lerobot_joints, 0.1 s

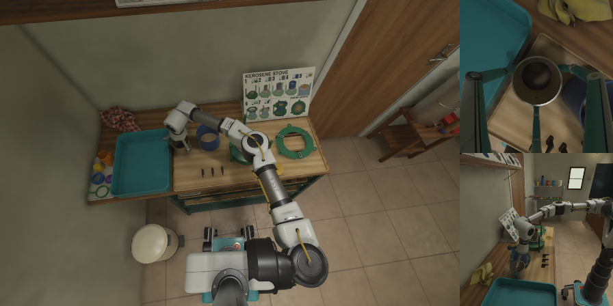R joints 90 -9 -97 49 -93 70 -38, 628 256 84, 21 16 -97, 15 -98 -13, 97, tips 0 -53 199, 48 28 199, -48 28 199. Torso joints 340. Base. Camera 80 -3 1044, 44 -1 -90, -3 -100 0
{"j1.pos": 90.3, "j2.pos": -9.3, "j3.pos": -96.5, "j4.pos": 49.0, "j5.pos": -93.5, "j6.pos": 69.8, "j7.pos": -37.9, "grip.pos": 55, "thumb_x.pos": 0.0, "thumb_y.pos": -53.2, "thumb_z.pos": 199.0, "index_x.pos": 47.7, "index_y.pos": 27.6, "index_z.pos": 199.4, "middle_x.pos": -48.4, "middle_y.pos": 28.2, "middle_z.pos": 199.3, "t1.pos": 339.9, "forward.pos": 0.0, "left.pos": 0.0, "turn_left.pos": 0.0}

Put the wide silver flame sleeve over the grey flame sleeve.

{"j1.pos": 93.5, "j2.pos": -8.7, "j3.pos": -95.1, "j4.pos": 50.5, "j5.pos": -92.2, "j6.pos": 72.6, "j7.pos": -36.0, "grip.pos": 47, "thumb_x.pos": 0.0, "thumb_y.pos": -38.4, "thumb_z.pos": 198.0, "index_x.pos": 29.6, "index_y.pos": 17.0, "index_z.pos": 197.5, "middle_x.pos": -29.1, "middle_y.pos": 16.5, "middle_z.pos": 197.3, "t1.pos": 340.0, "forward.pos": 0.1, "left.pos": 0.2, "turn_left.pos": 0.0}
